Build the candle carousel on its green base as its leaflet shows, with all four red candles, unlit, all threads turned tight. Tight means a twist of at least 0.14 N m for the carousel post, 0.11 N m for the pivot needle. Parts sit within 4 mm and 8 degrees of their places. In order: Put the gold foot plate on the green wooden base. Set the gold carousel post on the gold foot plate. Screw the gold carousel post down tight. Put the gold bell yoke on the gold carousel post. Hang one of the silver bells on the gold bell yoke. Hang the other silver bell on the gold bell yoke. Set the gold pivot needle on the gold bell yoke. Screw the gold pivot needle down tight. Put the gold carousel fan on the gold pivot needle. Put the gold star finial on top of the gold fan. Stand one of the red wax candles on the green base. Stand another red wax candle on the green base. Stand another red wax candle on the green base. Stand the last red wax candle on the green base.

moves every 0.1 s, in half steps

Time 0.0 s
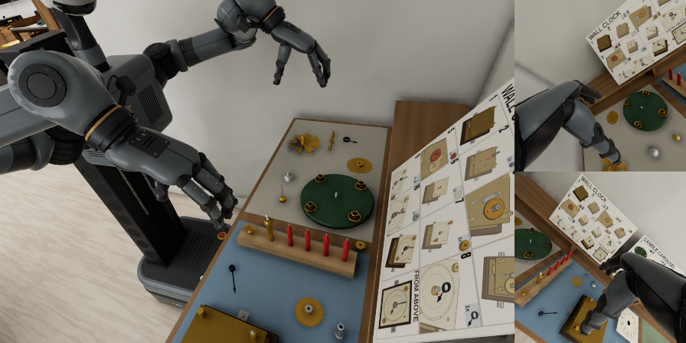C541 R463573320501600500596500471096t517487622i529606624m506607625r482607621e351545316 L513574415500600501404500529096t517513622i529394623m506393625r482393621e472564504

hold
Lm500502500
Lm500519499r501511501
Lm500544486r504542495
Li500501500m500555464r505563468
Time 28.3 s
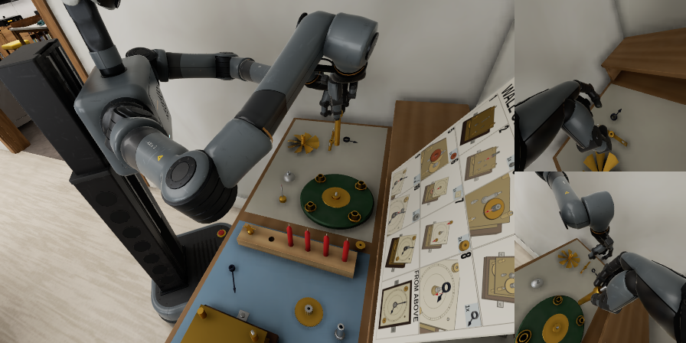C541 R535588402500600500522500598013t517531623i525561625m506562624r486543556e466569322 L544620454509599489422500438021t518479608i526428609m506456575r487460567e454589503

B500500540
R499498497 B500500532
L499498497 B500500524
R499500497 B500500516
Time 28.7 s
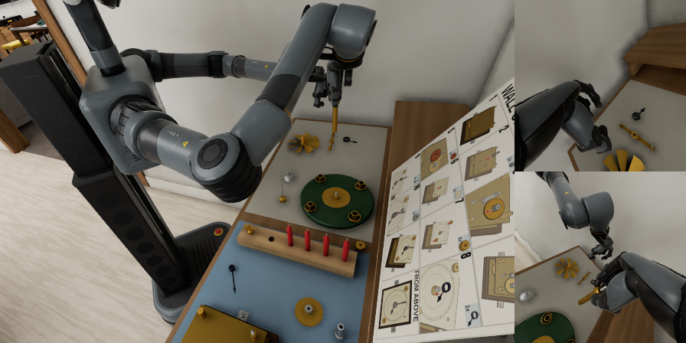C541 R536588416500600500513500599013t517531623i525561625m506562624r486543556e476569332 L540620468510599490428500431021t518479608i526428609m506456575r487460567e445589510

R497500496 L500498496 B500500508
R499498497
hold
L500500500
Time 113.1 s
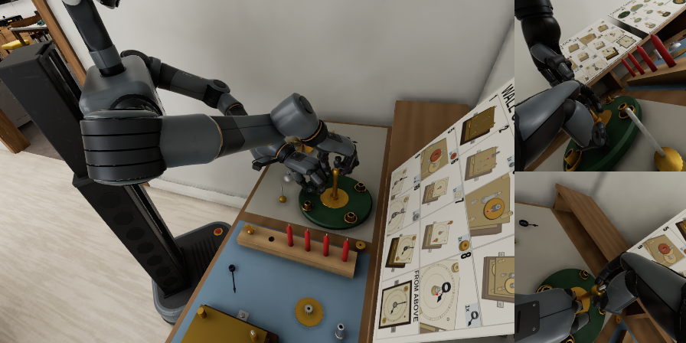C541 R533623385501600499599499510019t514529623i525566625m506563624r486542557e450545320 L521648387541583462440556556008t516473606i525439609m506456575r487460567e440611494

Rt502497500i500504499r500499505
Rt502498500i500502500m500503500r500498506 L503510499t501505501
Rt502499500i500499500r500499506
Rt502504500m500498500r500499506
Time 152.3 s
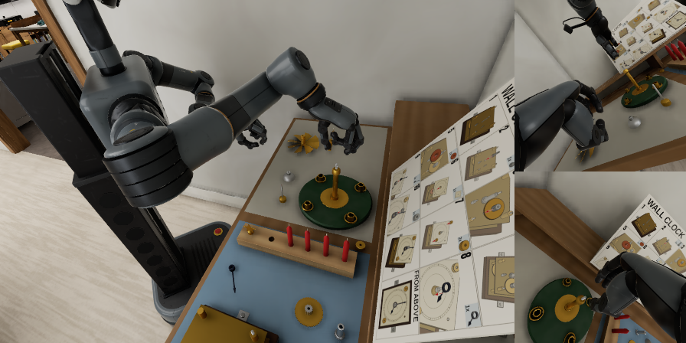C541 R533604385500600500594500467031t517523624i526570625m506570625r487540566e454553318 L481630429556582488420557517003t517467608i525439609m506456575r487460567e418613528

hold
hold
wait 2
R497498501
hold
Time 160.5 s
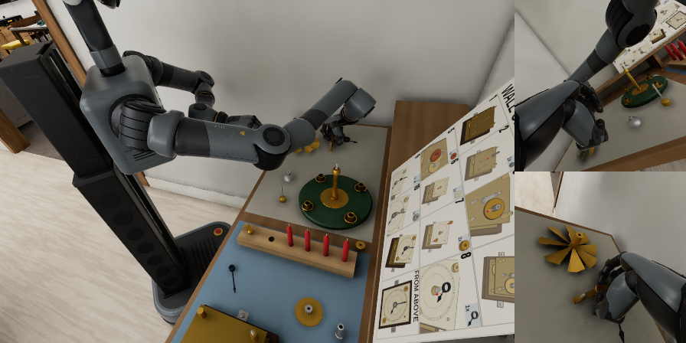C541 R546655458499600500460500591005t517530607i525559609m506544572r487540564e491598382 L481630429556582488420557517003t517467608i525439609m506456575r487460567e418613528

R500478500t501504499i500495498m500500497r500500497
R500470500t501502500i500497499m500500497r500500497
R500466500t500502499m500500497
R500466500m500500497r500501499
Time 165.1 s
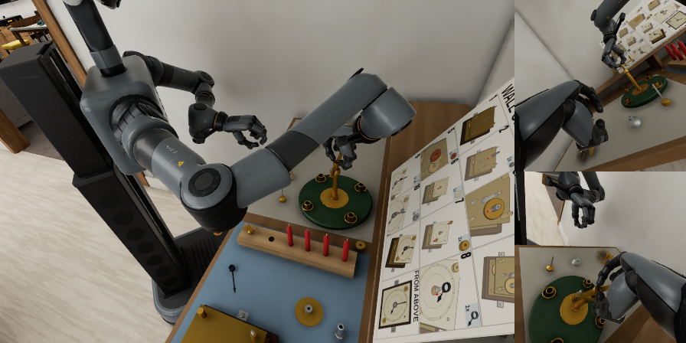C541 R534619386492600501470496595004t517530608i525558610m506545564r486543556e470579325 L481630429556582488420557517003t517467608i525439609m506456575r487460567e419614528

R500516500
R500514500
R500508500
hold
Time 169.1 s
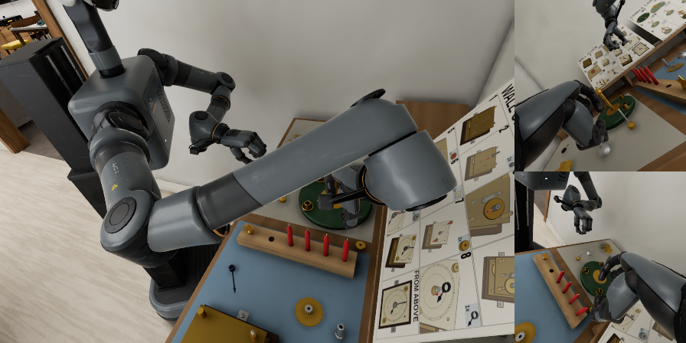C541 R521602330492600504496496600016t517524607i526569609m506544575r487540567e444573307 L479630403551582474427557537003t517467608i525439609m506456575r487460567e445613514

B500500444
B499500456
B499500472
R500498504 L501500503 B500500488
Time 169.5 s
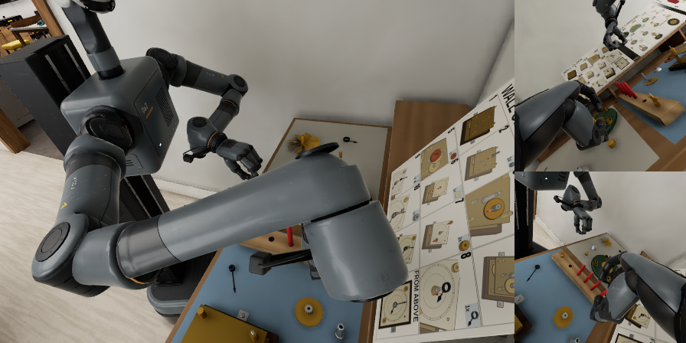C541 R507602311493600505510495599016t517524607i526569609m506544575r487540567e427573299 L475630389547582467433557547003t517467608i525439609m506456575r487460567e457614505

R503498506 L502500505
hold
hold
R498500499
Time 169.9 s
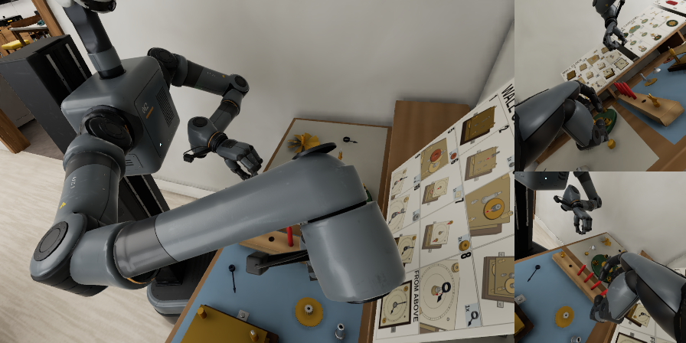C541 R507602311493600505510496599016t517524607i526569609m506544575r487540567e427573299 L476630389547582467433557547003t517467608i525439609m506456575r487460567e457613505

hold
hold
hold
Lt500503503i500496505m500500503
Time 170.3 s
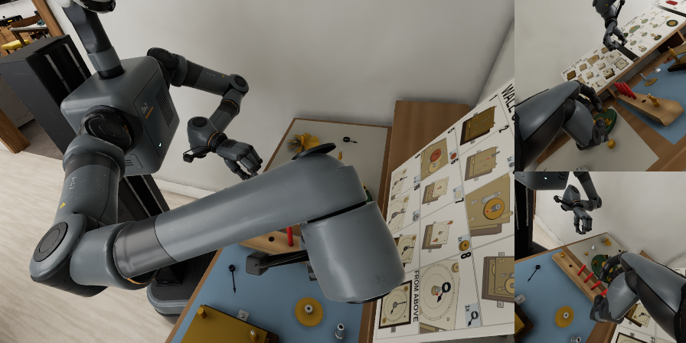C541 R507602311493600505510496599016t517524607i526569609m506544575r487540567e427573299 L476630389547582467433557547003t517467608i525439609m506456575r487460567e457613505

Lt500511511i501483514m500499517
Lt499528515i503467515m500474541
Lt500538510i503462507m500450543
Lt501528504i502475501m500442528
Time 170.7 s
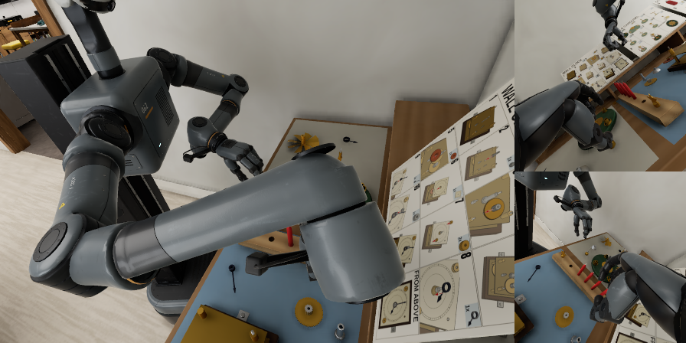C541 R507602311493600505510496599016t517524607i526569609m506544575r487540567e427573299 L476630389547582467433557547057t516494623i528406625m506434617r487460567e457613505

Lt501517499m500460508
Lt500508499
Li500498499m500494499
Lt500503499
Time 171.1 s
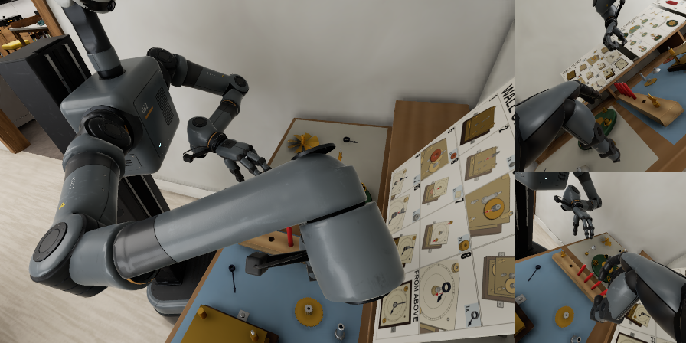C541 R507602311493600505510496599016t517524607i526569609m506544575r487540567e427573299 L476630389547582467433557547096t517512622i529396624m506394625r487460567e457613505

hold
R497502501 L502500501t500499500i499505501m500503500
R470518509497508496500 L512498511503498506500t500493501i499512501m500508500
R439538519495516493500e394434476 L523496524508498514500t500488501i498516501m500513500
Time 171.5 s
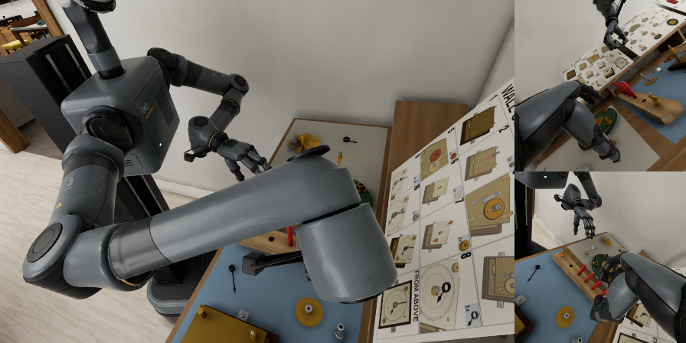C541 R505604312494600504512496599016t517524607i526569609m506544575r487540567e423572297 L477630390545583468431555547095t517510622i528400624m506397624r487460567e457613506

R426550528493520492500e384376496 L527494531512498516500t500485501i499513500m500512500
R428558531493520492500e413340530 L527494533512498516500t500485500i499513500m500512500
R452546522496514495500e457378538 L532498533511496517500t500486500i499513500m500512500
R484522509e488448521 L534500534511496517500t500487500i499513500m500512500
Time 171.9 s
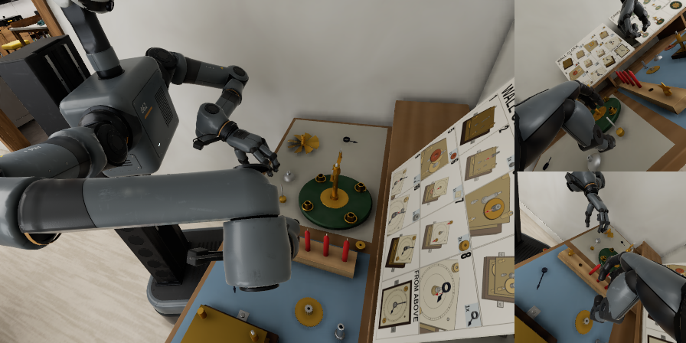C541 R491615317499600499525501597016t517524607i526569609m506544575r487540567e405545301 L483629397535591476424542550059t517492623i527419624m506413624r487460567e458606511

R502504501501502498500e498492504 L533504532513498518500t500488500i499512500m500512500
L532504529513498518500t500490500i500505500m500512500
R496498498 L530504528511496517500t500491500i500504500m500511500
L530508532511496517500t500501500m500501500
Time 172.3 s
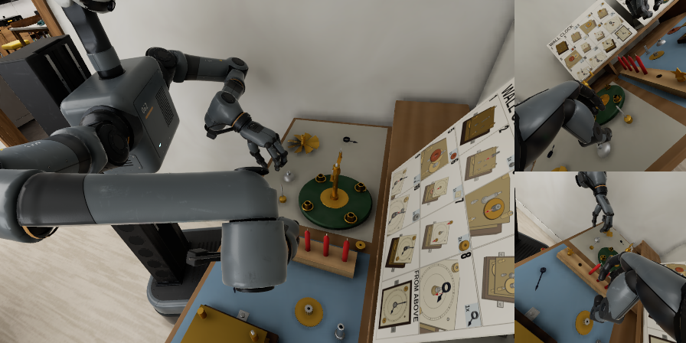C541 R491615317500600500526500597016t517524607i526569609m506544575r487540567e404544301 L490631404522596485418526552034t517478623i526429624m506428624r487460567e459600515

L532512533511496517500t500502500i500500501m500501500
L532512529511496517500t500498500i500502500m500503500
L529514527511498517500
R500500500 L527516526511498517500t500495500
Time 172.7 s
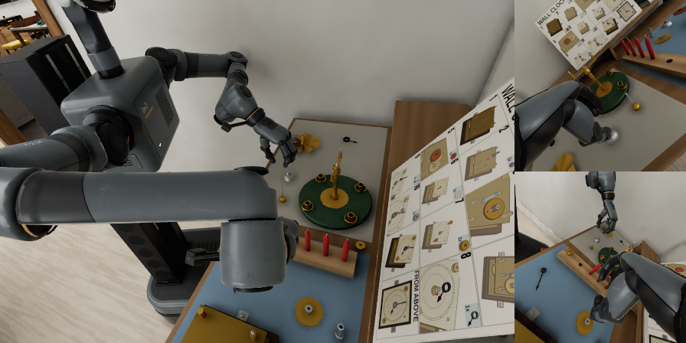C541 R491615317500600500526500597016t517524607i526569609m506544575r487540567e404543302 L496634412509599494415510551030t517477623i526431625m506431625r487460567e459595518

L522520521510498515500t500498500i500502500
L518522517508498511500t500501500i500501500
L512524511t500499500m500501500
L505526507m500499500e496504503
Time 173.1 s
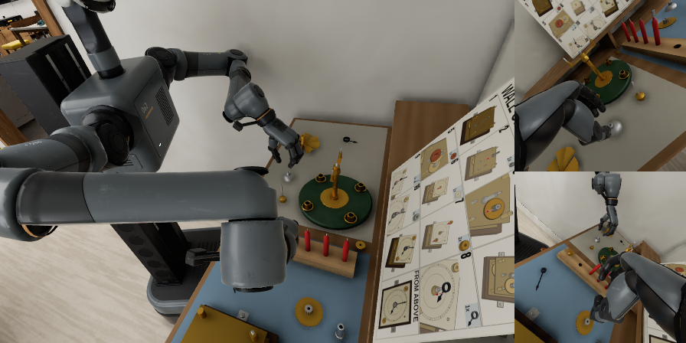C541 R491615317500600500526500597016t517524607i526569609m506544575r487540567e404544301 L500639415500600500414500550027t517476623i525432625m506432624r487460567e460594518

L502518505m500499500
L499506502500500500500
hold
hold
L500500500
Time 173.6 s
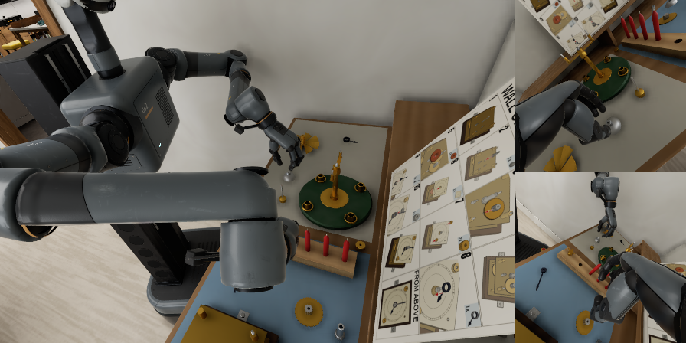C541 R491615317500600500526500597016t517524607i526569609m506544575r487540567e404544301 L500641416500600500414500550026t517475623i525432625m506431624r487460567e459594518

hold
hold
L502516501
L502532501
L502538501m500501500
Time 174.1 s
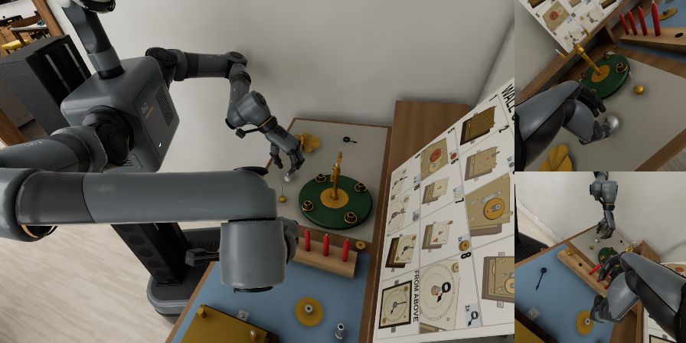C541 R491615317500600500526500597016t517524607i526569609m506544575r487540567e404544301 L500646416500600500414500550026t517475623i525432625m506431624r487460567e459596518

L500532500
L498520499
hold
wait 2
L502500501t500496500i500505500m500505500
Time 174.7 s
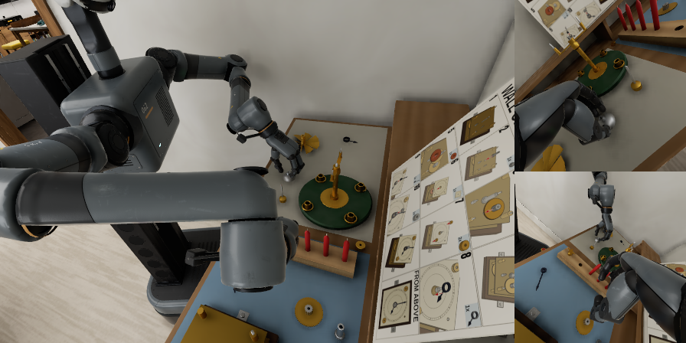C541 R491615317500600500526500597016t517524607i526569609m506544575r487540567e404544301 L500649416500600500414500550026t517475623i525432625m506432624r487460567e458598518

hold
L500502500t499496500i500505500m500505500
Lt499496500i500505500m500505500
L500502500t500496500i500505500m500505500
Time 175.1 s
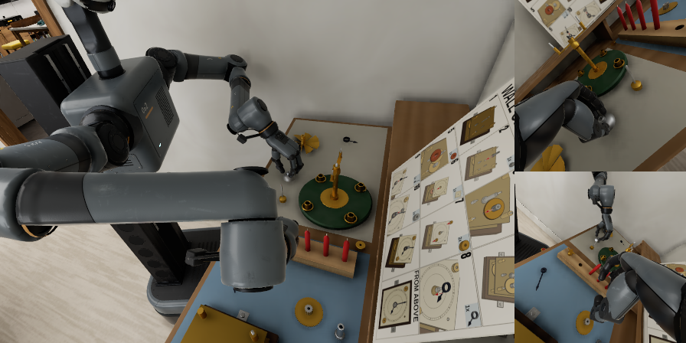C541 R491615317500600500526500597016t517524607i526569609m506544575r487540567e404544301 L500650416500600500414500550015t517470623i525438625m506438625r487460567e458598518

L500502500t500496500i500505500m500505500
Lt500496500i499505500m500505500
Lt500496500i499505500m500505500
Lt500501500m500505500
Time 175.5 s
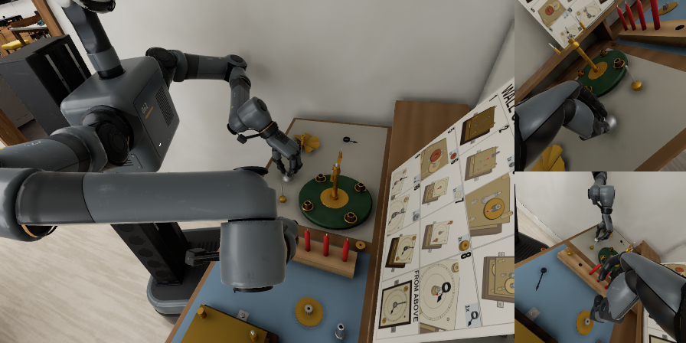C541 R491615317500600500526500597016t517524607i526569609m506544575r487540567e404544301 L500649416500600500414501550008t517467624i524444625m506443625r487460567e458599518

Lt500497499i500502499m500502499
Lt501492498i500503499m500502498r500500499
Lt501487497i500504499m500503498r500500497
Lt501486496i500505498m500505498
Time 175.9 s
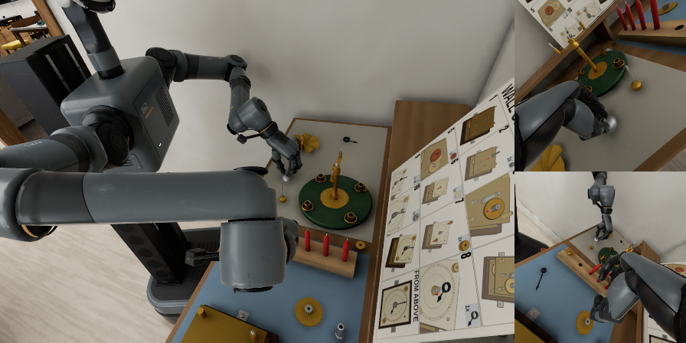C541 R491615317500600500526500597016t517524607i526569609m506544575r487540567e404544301 L500650416500600500414501551006t517467624i524445625m506444624r487460566e458599518

Lr500500497
L502498501t501488496r500500497
L500492500t501489497r500500497
L500482500
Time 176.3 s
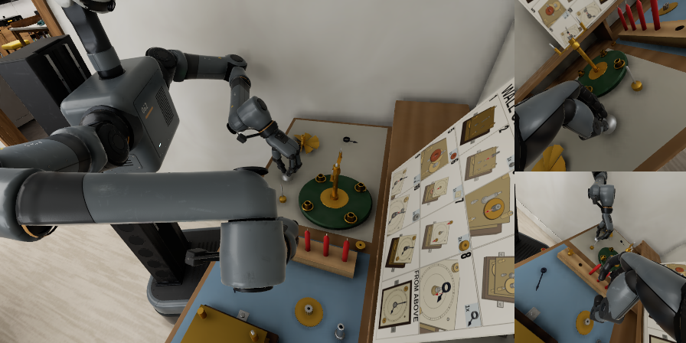C541 R491615317500600500526500597016t517524607i526569609m506544575r487540567e404544301 L500649416500600500414500550004t516465623i524445625m506445625r487460562e458598518

L500470500t502494498i500504498m500503498r500500497
L499464502
L500466500m500503499r500499498e508478502
L500478500t501493498i500504499m500502499r500499498
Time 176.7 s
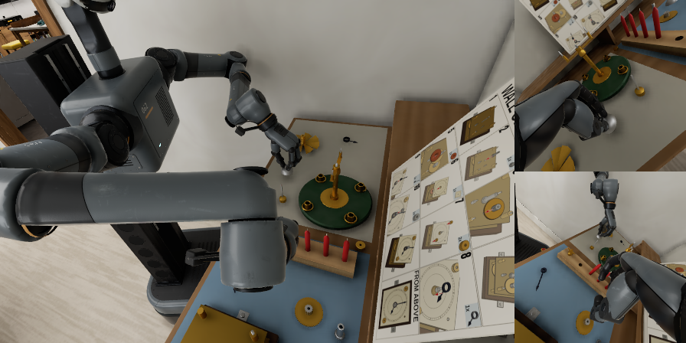C541 R491615317500600500526500597016t517524607i526569609m506544575r487540567e404544301 L500642416500600500414500550004t517466623i524445624m506445624r487459559e459595518

hold
hold
Lr500499499
L504494497
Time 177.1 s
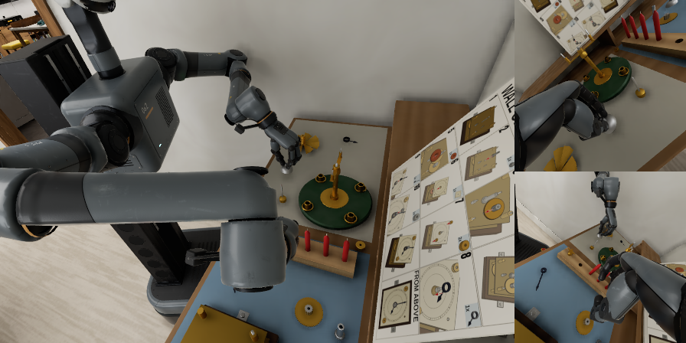C541 R491615317500600500526500597016t517524607i526569609m506544575r487540567e404544302 L500641416500600500414500550004t517465623i524445625m506445624r487458557e459594518

L523462487501500498500
L542426477
L551410473502500496500
L554410472501500494500
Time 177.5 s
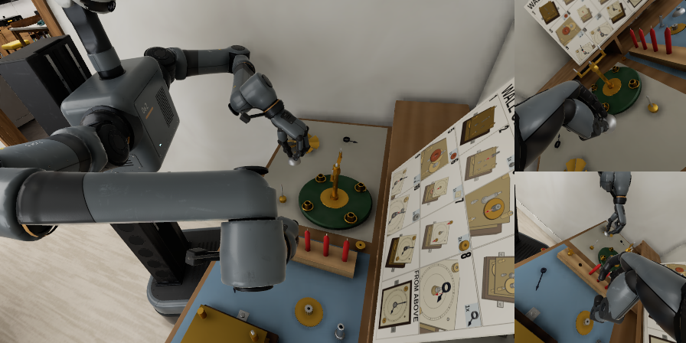C541 R491615317500600500526500597016t517524607i526569609m506544575r487540567e404544302 L508628412502600501414501550004t517465623i524445625m506445624r487458557e465588513

L557414474e528452465
L563416477500500496500
L566420470501500494500
L566430463
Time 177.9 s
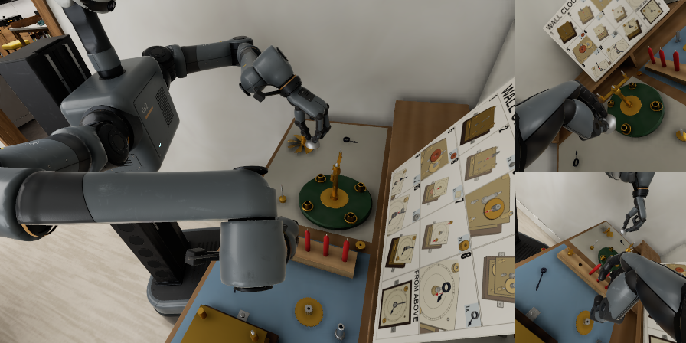C541 R491615317500600500526500597016t517524607i526569609m506544575r487540567e404544301 L522610406506600502414504550004t516465623i524445625m506445624r487458557e471578504

L569446453500500496500
L566468450501500494500t501491498i500506498m500503499
L549500461r500499500
L529526477t502490497m500504499
